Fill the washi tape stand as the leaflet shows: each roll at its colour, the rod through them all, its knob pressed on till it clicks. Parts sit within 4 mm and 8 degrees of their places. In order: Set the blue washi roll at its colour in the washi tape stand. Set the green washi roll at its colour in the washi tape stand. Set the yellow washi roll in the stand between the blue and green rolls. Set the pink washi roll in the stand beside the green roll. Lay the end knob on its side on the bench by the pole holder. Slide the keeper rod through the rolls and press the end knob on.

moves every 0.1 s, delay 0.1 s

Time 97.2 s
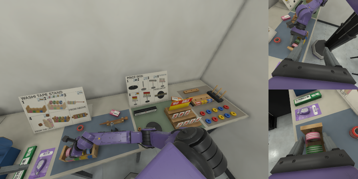C542 R400670292429570491488500599067e522637302 L395622257571564529538500407072e400524208 E462542

R501498500
R501495500
R504488500e502500502
R509479500500499498500e504498507
R521472500501498494489
R536468500502496487500
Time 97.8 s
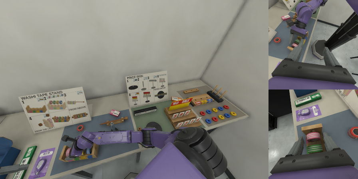C542 R401667291429570491488500599067e523637303 L395622257571564529538500407072e400524208 E462542

R554472503504494480500
R570479507505492474500
R580487512506491469500e518465547
R586493517507491467500e519462544
R587497521508491466500e519460540
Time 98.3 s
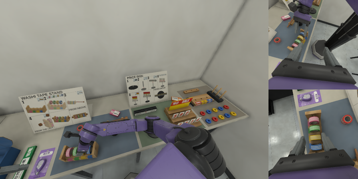C542 R423656293452587491479499598056e529627319 L395622257571564529538500407072e400524208 E462542

R588500524509490466500e520458537
R587503527510490466500e520457532
R587505529511490466500e520457528
R586507530511491466500e520458524
R586508532512491467500e520459520
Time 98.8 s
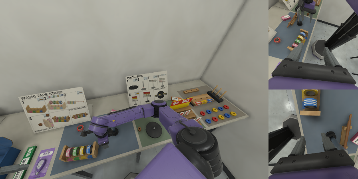C542 R460656303497600501465499594056e538611334 L395622257571564529538500407072e400524208 E462542

R584511534513491467500e518462516
R582513536514491468500e515465512
R575518539515492469500e509471509
R566522541516492470500e499478506
R550525539515492474500
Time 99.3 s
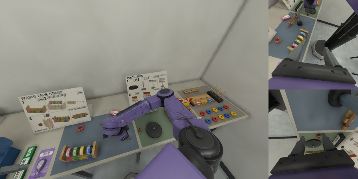C542 R494662317540589522453500588056e546596341 L395622257571564529538500407072e400524208 E462542

R532523533512493479500
R516518523508495486500
R506511513505498492500
hold
hold
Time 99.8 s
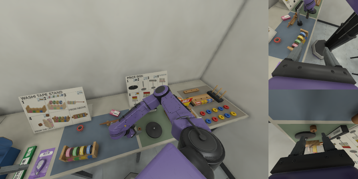C542 R508670330560570539446500584056e542593341 L395622257571564529538500407072e400524208 E462542

hold
hold
R501502502
R503505503
R506512505
R508518507
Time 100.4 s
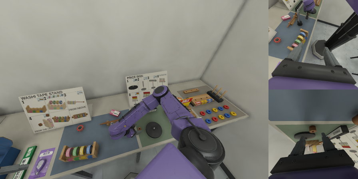C542 R508671331561569539446500584056e541593341 L395622257571564529538500407072e400524208 E462542

R508521507
R506520506500499501500
R504516504
R502512501
hold
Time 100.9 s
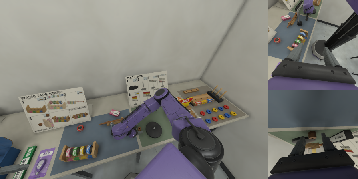C542 R511679333560569539445500584056e543597340 L395622257571564529538500407072e400524208 E462542

R500503500500500500461
hold
hold
hold
hold
R499499499498499502500
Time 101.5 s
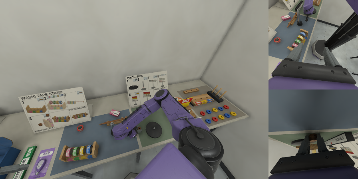C542 R511681333560569540445500584027e543598340 L395622257571564529538500407072e400524208 E462542

R497497498497498505500
R494495496493496510500
R490493494488493516500
R487493491484490521500
R483493489481489524500e553498493
